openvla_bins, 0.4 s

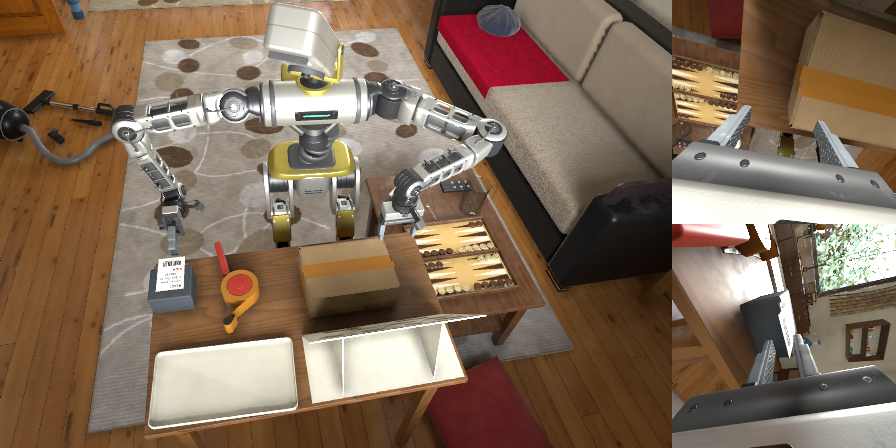R -495 75 1400, 16 86 -49, 7 -51 -86, 27. L 179 28 1355, -5 65 76, -98 12 -16, 88. Base. Camera 1215, 4 -65 -76

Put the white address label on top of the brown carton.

132 147 113 129 128 128 0 128 128 128 128 128 128 203 128 128 128
